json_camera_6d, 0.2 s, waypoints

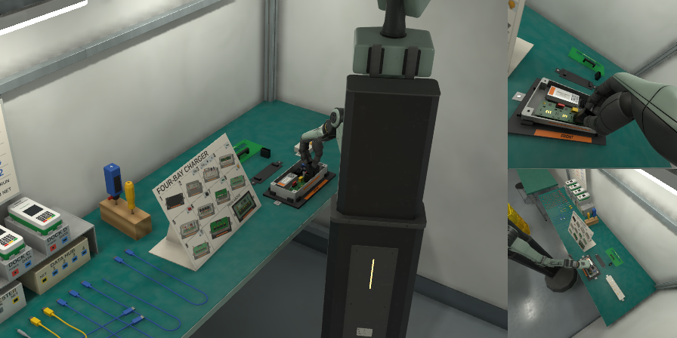R 214 -28 2523, 0 84 54, -61 -43 66, 11, tips 19 40 148, 32 72 149, 9 70 150, -13 52 67. Base. Camera 1428, 0 -85 -53
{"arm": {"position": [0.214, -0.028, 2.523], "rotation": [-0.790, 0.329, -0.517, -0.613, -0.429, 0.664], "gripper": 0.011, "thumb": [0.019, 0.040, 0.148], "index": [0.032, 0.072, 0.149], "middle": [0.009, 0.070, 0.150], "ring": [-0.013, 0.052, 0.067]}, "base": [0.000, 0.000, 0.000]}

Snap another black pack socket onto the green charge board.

{"arm": {"position": [0.190, -0.010, 2.514], "rotation": [-0.635, 0.404, -0.659, -0.773, -0.340, 0.536], "gripper": 0.000, "thumb": [0.022, 0.076, 0.133], "index": [0.029, 0.057, 0.143], "middle": [0.007, 0.050, 0.140], "ring": [-0.013, 0.052, 0.067]}, "base": [0.000, 0.000, 0.000]}
